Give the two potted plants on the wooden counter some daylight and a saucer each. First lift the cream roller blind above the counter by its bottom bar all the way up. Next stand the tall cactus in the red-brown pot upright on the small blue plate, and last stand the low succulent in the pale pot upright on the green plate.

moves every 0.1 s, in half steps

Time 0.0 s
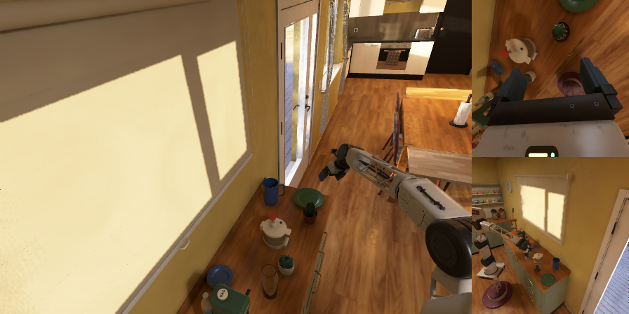C533 R600716512466590528592526528094e623638345

hold
R493500496502496500500
R481498488506490501500
R466498478510484500500
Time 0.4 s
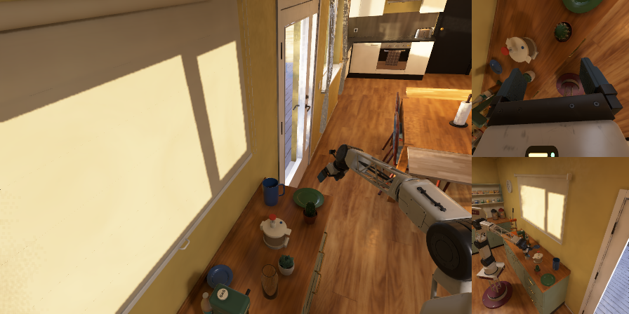C533 R597716510465589529591525533094e623638344

R452498471515478501500
R442498465516472500500
R437498460518470500500
R434496458520468499500
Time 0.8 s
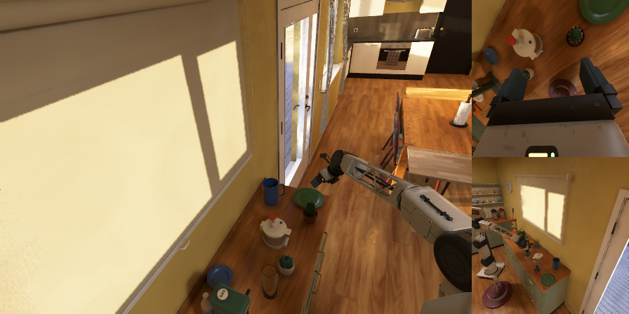C533 R584715502459585532582519554094e622637336

R432498459521468501500
R432496459521468501500
R432496457520468499500
R434496457522468499500
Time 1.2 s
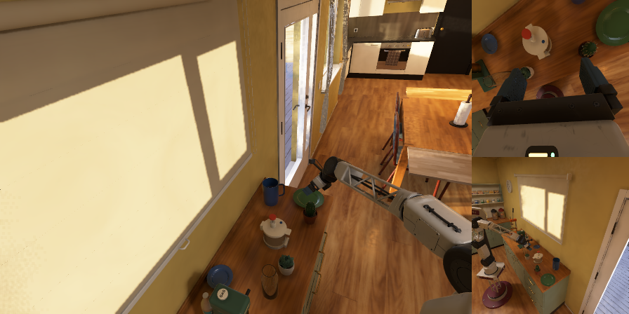C533 R569715493451580535566508574094e622637328

R432496457523470501500
R431496455523470501500
R431498455523470501500
R429496456523470501500
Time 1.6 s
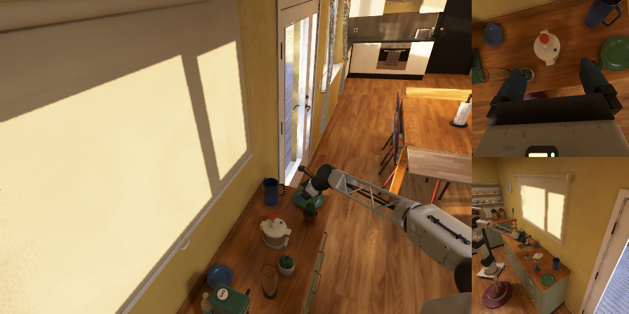C533 R555714484443574536548494587094e624637320

R427498456522470499500
R429496456524472498500
R429496454525472500460
R427496454525472500460
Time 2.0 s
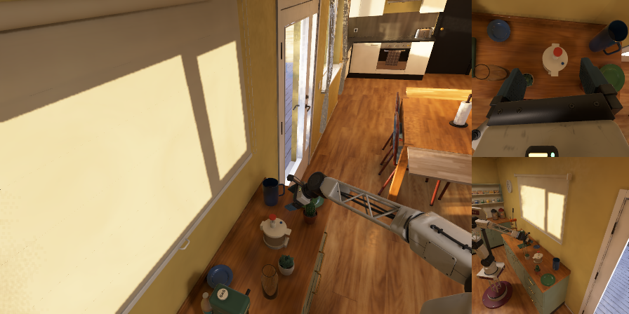C533 R541713475437569537531479593094e625638315

R427496454525472500460
R426496452527472500500
R426496452527472502460
R424496451527472502462
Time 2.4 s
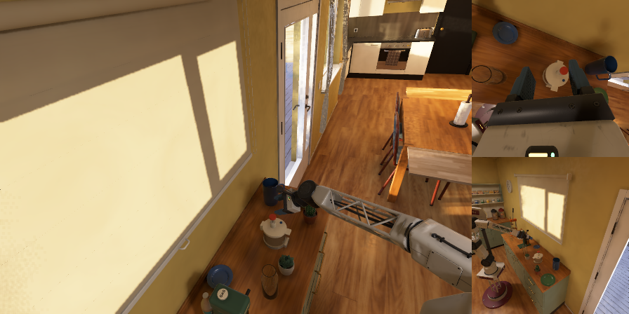C533 R523712464429561535509458590053e627639312

R424496451527474500500
R422496451529476499500
R422496451529476501500
R422496449529474501500
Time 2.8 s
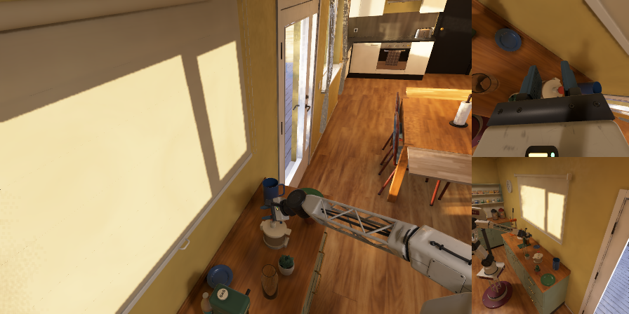C533 R506711453423554534493440580036e629641312

R421494447529474501500
R419496448529476501500
R419496448529478501500
R419496446531478501500
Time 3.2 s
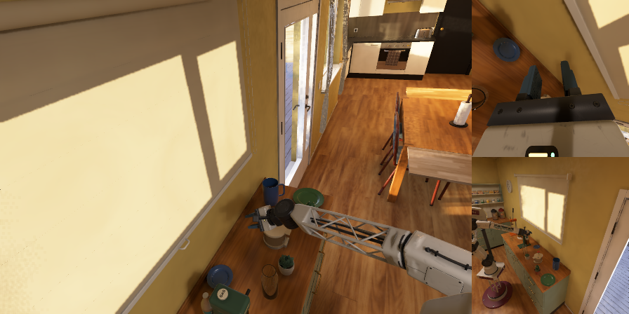C533 R491711443418547531482426565036e629643313

R417496446531478501500
R416494444531478501500
R414496445532480503500
R414496443532480503500
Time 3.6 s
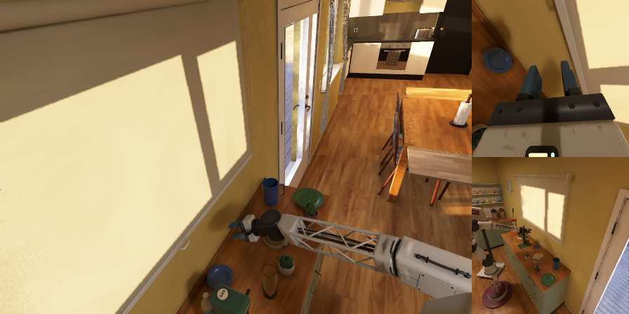C533 R470710430412539528473412539036e628648316

R414496443533480500500
R417496446531480501500
R424496449527482502500
R438498458523486503500
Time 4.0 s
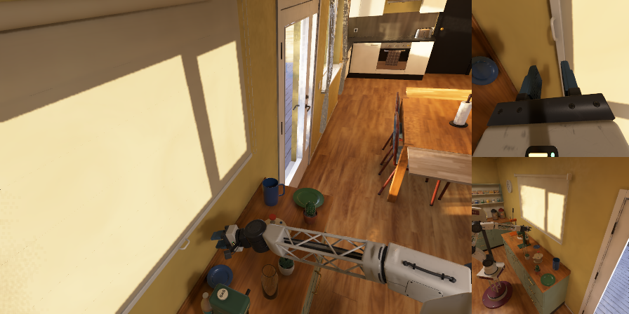C533 R453709418409533524470406515036e624654319

R455498470517490502500
R475498483511494501500
R488498495
hold
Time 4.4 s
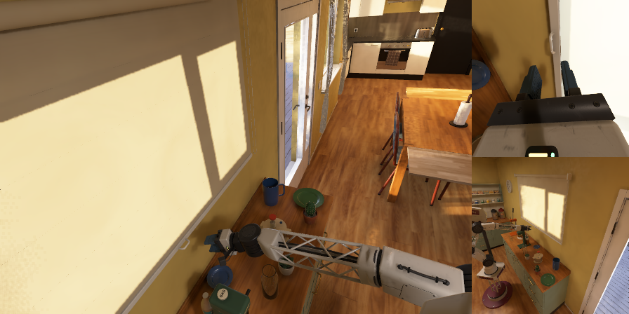C533 R448709415408531523470405507036e622657321

hold
hold
R484506504
R465512509
R450518512
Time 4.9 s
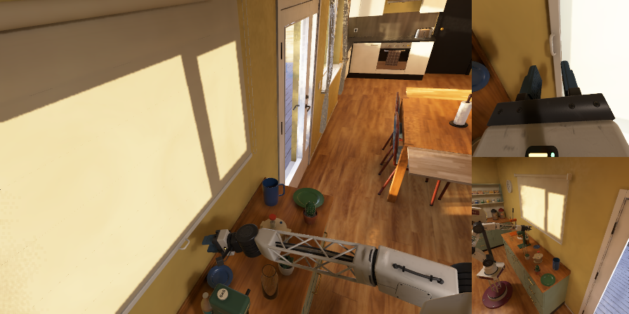C533 R445710416408531523470405507036e619658323

R444516514
R442518516
R444518514
R450516512
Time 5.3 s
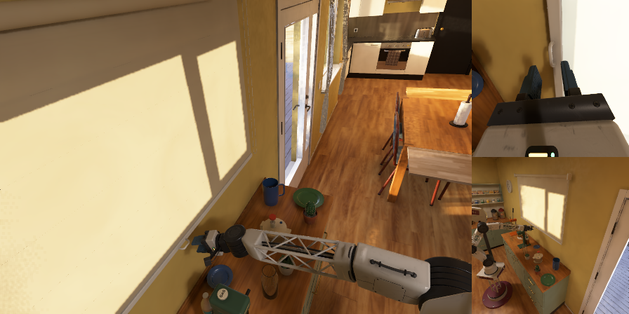C533 R432714419408531523470405507036e608660329

R455512511
R461512510
R467510508
R473510507
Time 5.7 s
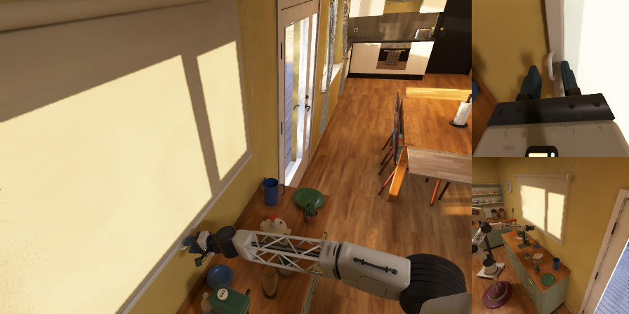C533 R424716422408531523470405507036e600662333

R477508506
R486504503
hold
R500500500
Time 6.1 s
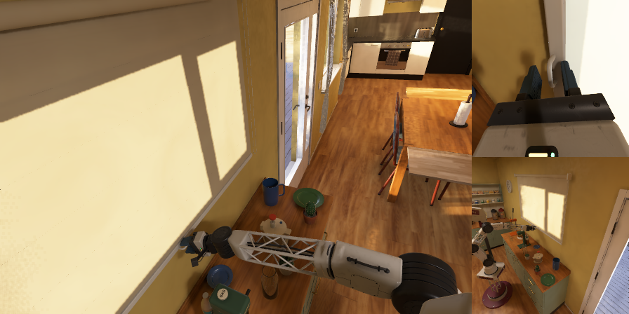C533 R421717422408531523470405507036e598663335

R500502500500500500464
hold
R500500500
hold
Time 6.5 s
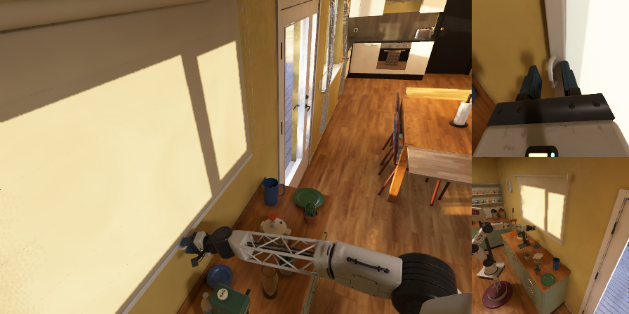C533 R421718422408531523470405507036e598663335

hold
hold
hold
hold
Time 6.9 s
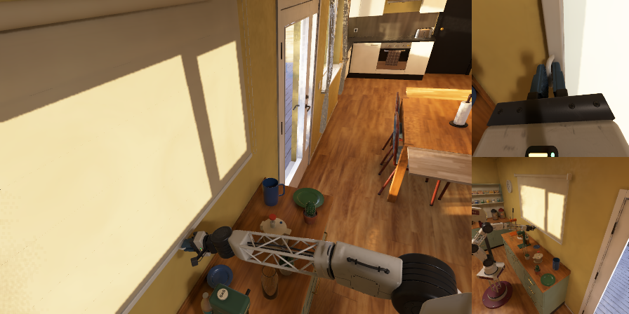C533 R421717422407530523471405509011e598664335

hold
hold
R500484500
R500464500508498498500
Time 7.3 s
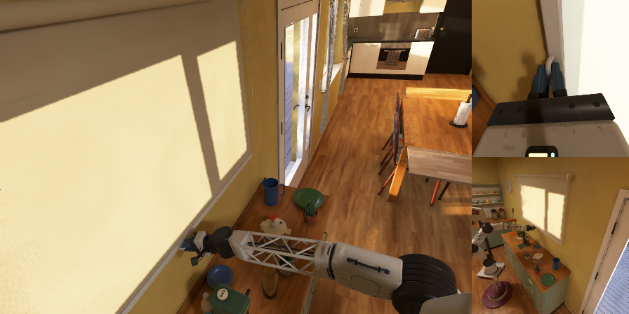C533 R421716422407530523472405511010e598664335

R500438500508498500500
R500422500509498502500
R500404500509498502500
R500396500509498504500
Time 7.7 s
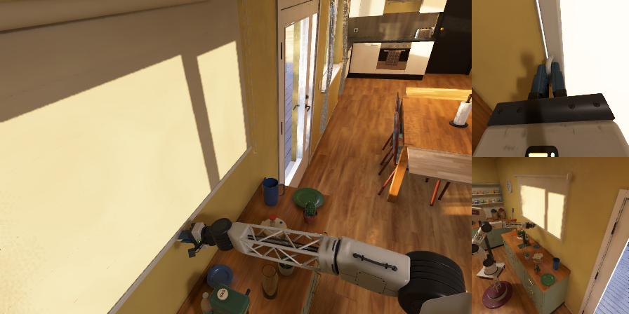C533 R421700422406526524476403510010e600659333

R500390500509496504500
R500392500509496504500
R500392500510496506500
R500392500510496506500
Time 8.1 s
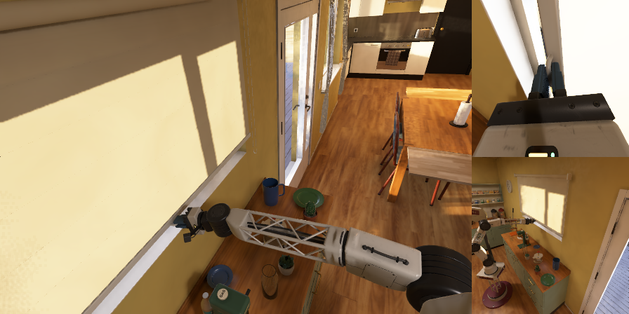C533 R421677422405520525481402508009e603652332

R500392500508496506500
R500390500508496506500
R500392500507496504500
R500390500508496506500
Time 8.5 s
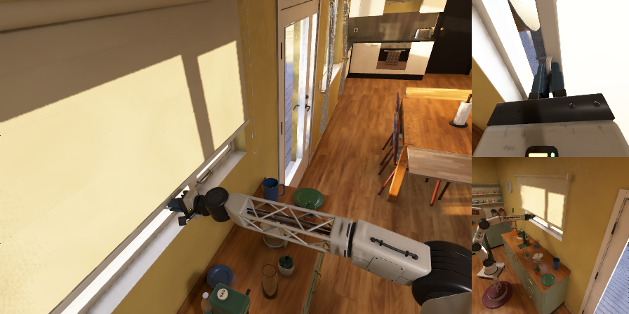C533 R421654422404514525487401506009e604647331

R498392500508496506500
R498392500506496507500
R498394500506496507500
R498392500506496507500
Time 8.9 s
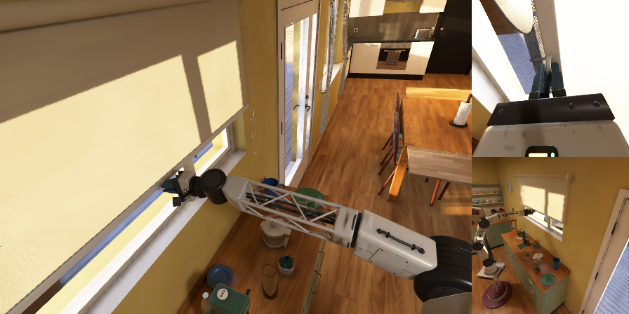C533 R421631422404508526492400504008e603643331

R498392500506496507500
R498392500506496507500
R498392500506498509500
R498394500504498509500
